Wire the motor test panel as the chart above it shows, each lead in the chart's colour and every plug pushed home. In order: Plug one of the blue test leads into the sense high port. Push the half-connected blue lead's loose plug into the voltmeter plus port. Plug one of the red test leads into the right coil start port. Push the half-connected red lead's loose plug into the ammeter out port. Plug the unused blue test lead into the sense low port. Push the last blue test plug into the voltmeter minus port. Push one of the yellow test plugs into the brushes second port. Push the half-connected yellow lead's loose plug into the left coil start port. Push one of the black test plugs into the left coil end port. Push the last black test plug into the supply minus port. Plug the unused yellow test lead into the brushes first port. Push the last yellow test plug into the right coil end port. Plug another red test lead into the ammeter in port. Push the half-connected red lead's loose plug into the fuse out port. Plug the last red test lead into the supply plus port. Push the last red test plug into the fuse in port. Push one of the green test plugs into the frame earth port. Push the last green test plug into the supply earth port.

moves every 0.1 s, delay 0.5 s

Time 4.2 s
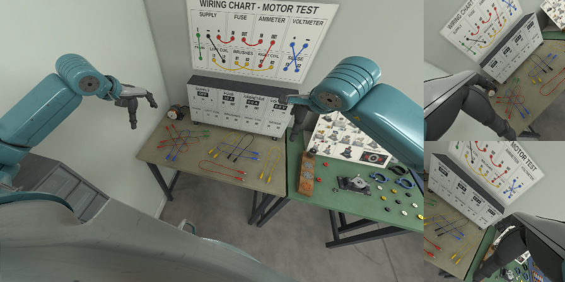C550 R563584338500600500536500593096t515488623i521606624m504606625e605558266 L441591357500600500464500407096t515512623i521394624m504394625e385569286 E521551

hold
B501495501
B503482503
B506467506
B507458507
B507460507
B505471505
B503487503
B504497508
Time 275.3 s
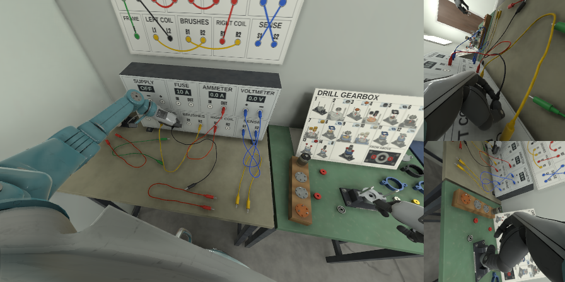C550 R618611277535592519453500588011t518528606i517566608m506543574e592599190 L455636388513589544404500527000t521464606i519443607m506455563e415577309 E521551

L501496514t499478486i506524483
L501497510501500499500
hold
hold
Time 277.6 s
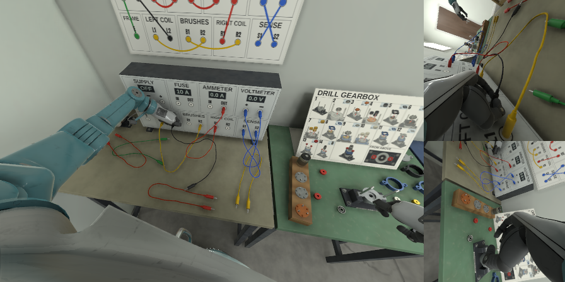C550 R618611277535592519453500588011t518528606i517566608m506543574e592599190 L455636390516589543406500533000t523462604i518443608m506455563e419575313 E521551

Lt497507501i499494499m500500502
Lt495509502i499493499m500503505
Lt494510502i499495499m500501509
Lt493509503i500499500
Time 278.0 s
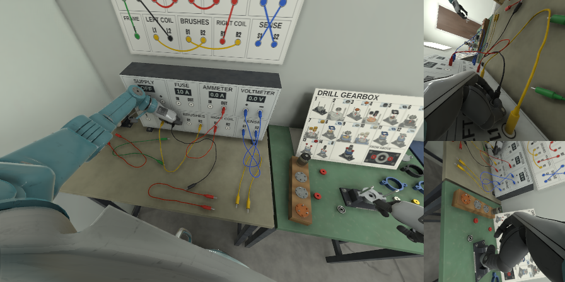C550 R618611277535592519453500588011t518528606i517566608m506543574e592599190 L455635392515588544406500533002t524464604i518440609m506455563e421574314 E521551

L499500505t491509502m500500507
Lt490507502m500499508
L499499506t488507501m500499508
L498498507t488506500m500497507
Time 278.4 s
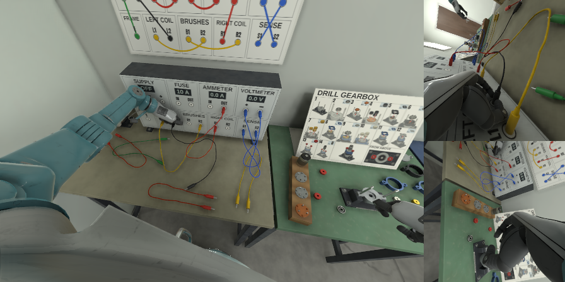C550 R618611277535592519453500588011t518528606i517566608m506543574e592599190 L455635392515588544405500533008t524469605i517434608m506457566e421574314 E521551

L498497506t488506500
L498495504t487506500
L497492499501501500500m499499503
L495487487502501500500t487506500m499499502
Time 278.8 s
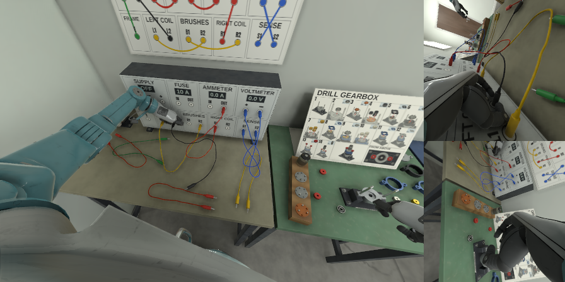C550 R618611277535592519453500588011t518528606i517566608m506543574e592599191 L455635392515588544405500532012t522473606i517434608m506457574e420574314 E521551

L494483473502501499500m500500498
L493484458503501499500t495502500m500501496
L493485448504499499500t507495501
L495489443503495498500t509494501m500501498e445481454
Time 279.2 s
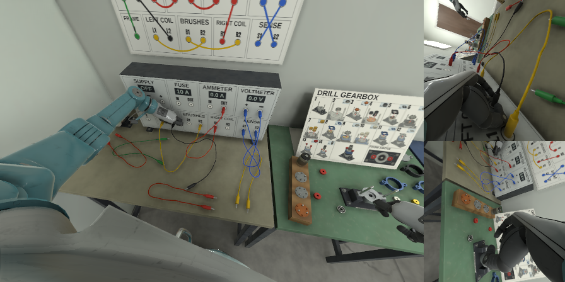C550 R618611277535592519453500588011t518528606i517566608m506543574e592599190 L455635391515588545405500531014t519473605i517434608m506455580e417575312 E521551

L497494442502490499500t508495500m500501498e450469458
L499499448501484499500t504497500
L503502456500481499500m500501498e474470476
L509503470499479498500e491501477
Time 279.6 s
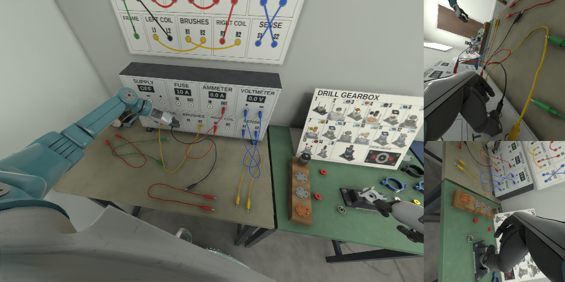C550 R618611277535592519453500588011t518528606i517566608m506543574e592599190 L452628377515586549405499531019t508478606i518434608m506455578e397576296 E521551

L511503484499478498500e505533473
L510504493500474499500e518553469
L509504497500471500500e532561469
L511503499500468500500e544562473
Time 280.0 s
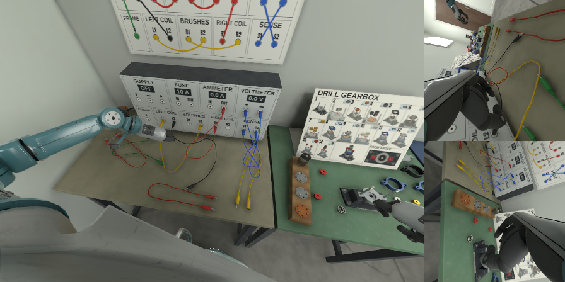C550 R618611277535592519453500588011t518528606i517566608m506543574e592599190 L450626355506584554401499512012t517472606i518434608m506456575e380562282 E521551

L512503500500467500500e552557478
L513504500500468501500
L513504501500469501500
L513504504500469500500
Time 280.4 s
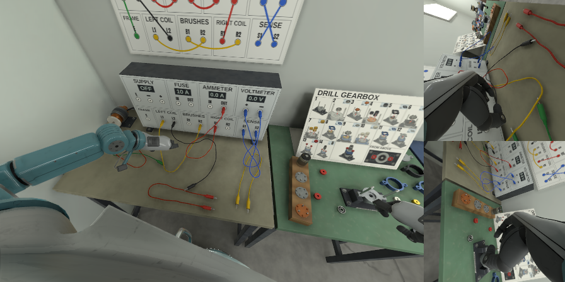C550 R618611277535592519453500588011t518528606i517566608m506543574e593599190 L454628348489585552402501478011t517471607i518434608m506457574e387581269 E521551

L513504510500470500500
L513503513501475501500
L510502512501483501500
L506501509500490501500
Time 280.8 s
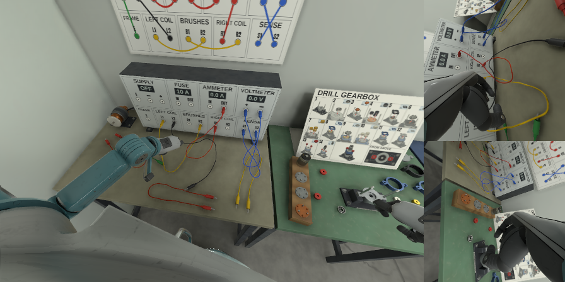C550 R618611277535592519453500588011t518528606i517566608m506543574e592599190 L458629348467585541423501436011t517471607i518434608m506457574e410602262 E521551

hold
hold
hold
B499499500
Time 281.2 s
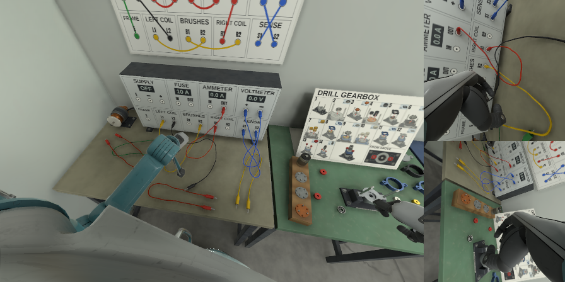C550 R618611277535592519453500588011t518528606i517566608m506543574e592599190 L463631351453585525454501411011t517471607i518434608m506457574e431609265 E521551

B493493500
B483482500
B474472500
B470468500
B472471500
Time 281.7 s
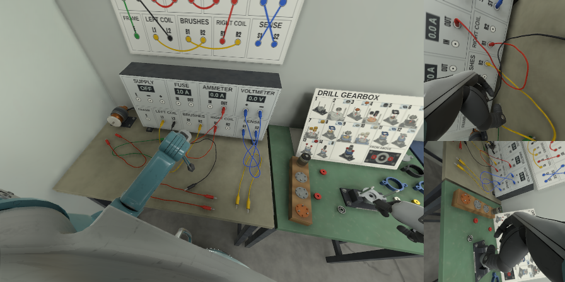C550 R618611277535592519453500588011t518528606i517566608m506543574e593599190 L464631352452585522459500409011t517471607i518434608m506457574e433609266 E521551

B481480500
B492492500
hold
hold
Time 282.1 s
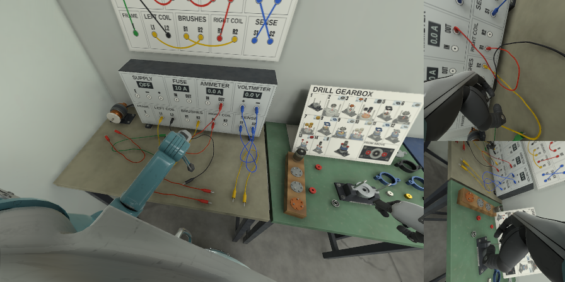C550 R618611277535592519453500588011t518528606i517566608m506543574e594599188 L464631353452585522459500409011t517471607i518434608m506457574e434609264 E521551

hold
hold
hold
hold
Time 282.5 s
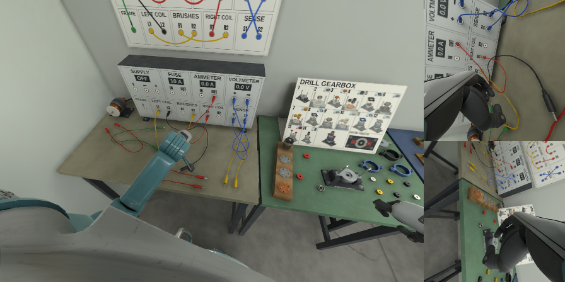C550 R618611277535592519453500588011t518528606i517566608m506543574e592600191 L464631353451585522459501409011t517471607i518434608m506457574e433609267 E521551

L501501499500496500500
L504502496500490500500e508501504
L507503493500483500500e511500510
L508503491500477500500e515498515
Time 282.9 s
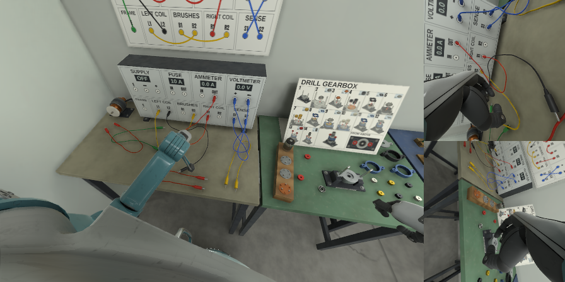C550 R618611277535592519453500588011t518528606i517566608m506543574e592599190 L464631353452585522459500409011t517471607i518434608m506457574e433609267 E521551

L509504489500473500500e519497518
L510505489500472500500e527497515
L511505489499471500500e536498509
L511505488499471500500e539497506
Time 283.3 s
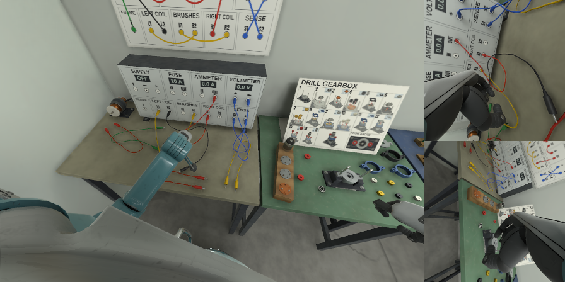C550 R618611277535592519453500588011t518528606i517566608m506543574e592599190 L465631351450585517468500405011t517471607i518434608m506457574e436609269 E521551

L510506488500472500500e535495505
L508508489500474500500e526494508
L504514490500480500500e513495508
L500519492500487500500e505498503
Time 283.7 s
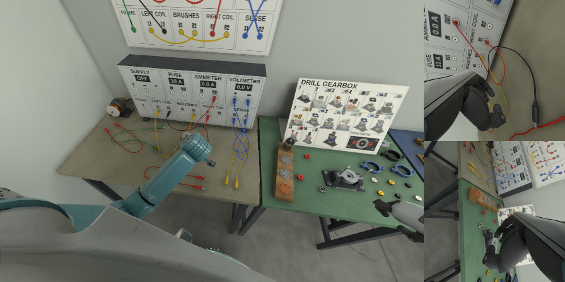C550 R618611277535592519453500588011t518528606i517566608m506543574e593599190 L469633346447585497507500400011t517471607i518434608m506457574e447608274 E521551

L497518495500494500500
L497514497
L498508498
hold
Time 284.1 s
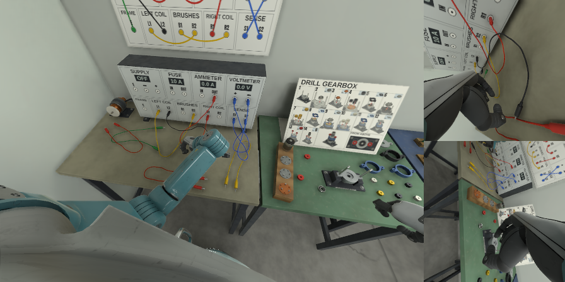C550 R618611277535592519453500588011t518528606i517566608m506543574e592599190 L473636340453585476546500411011t517471607i518434608m506457574e458606277 E521551

hold
hold
hold
L500500500500499500500
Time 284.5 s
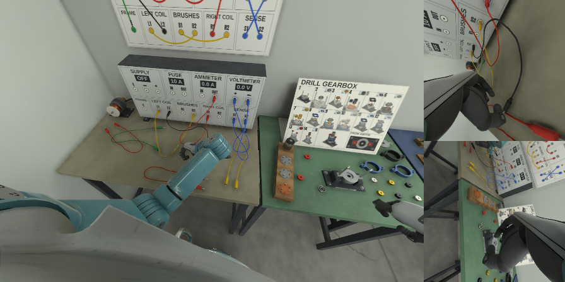C550 R618611277535592519453500588011t518528606i517566608m506543574e592599190 L472643338455585472553500415011t517471607i518434608m506457574e458607276 E521551

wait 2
L497508498
L495515496500499500500
L495516496
L497514498
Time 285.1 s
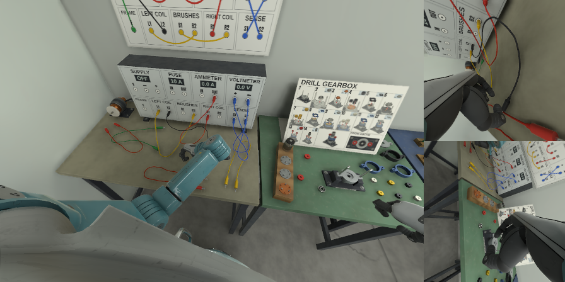C550 R618611277535592519453500588011t518528606i517566608m506543574e592599190 L472644338455585472553500415011t517471607i518434608m506457574e458607276 E521551

L498511499
L498509499
L499506499
L499504499
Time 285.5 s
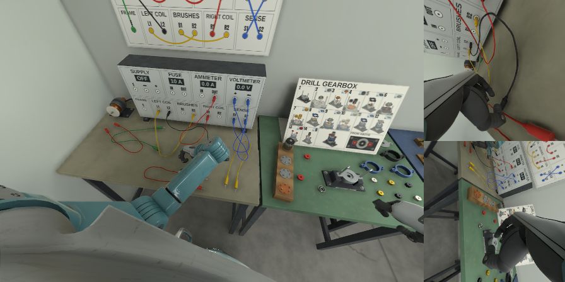C550 R618611277535592519453500588011t518528606i517566608m506543574e592599190 L470648337455585471554500416011t517471607i518434608m506457574e457607274 E521551

hold
hold
Lt500499500i500502500
L499503499499500500500t500496500i500504500
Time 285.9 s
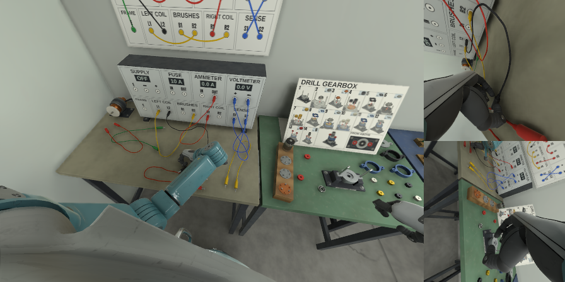C550 R618611277535592519453500588011t518528606i517566608m506543574e592599190 L470652336455585471554500416011t517471606i518434608m506457574e457607274 E521551

hold
Li501504501
Lt501498500i501504501
hold
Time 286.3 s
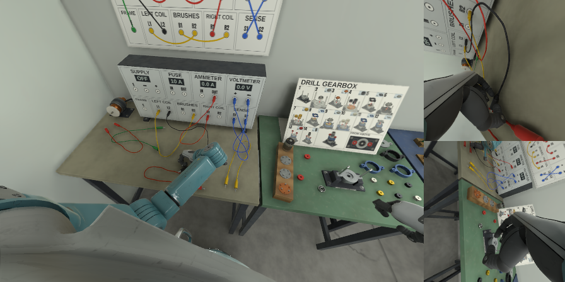C550 R618611277535592519453500588011t518528606i517566608m506543574e592599190 L469652336455585472554501416011t517471606i517434607m506457574e457608274 E521551

Lt500498500i500504501
Lt500498501i500504501
Lt500497501i500504501
Lt501499499i500502499
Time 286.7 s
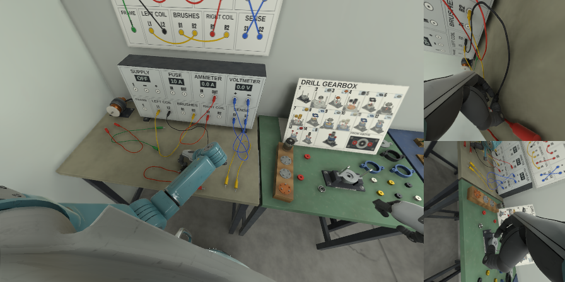C550 R618611277535592519453500588011t518528606i517566608m506543574e592599190 L469652337455585472554500416006t517468606i518438607m506457574e457608274 E521551

Lt501495497i501506497m500500498
Lt502491495i502510495m500500497
L500502499t502490496m500500497
L500500499m500500497
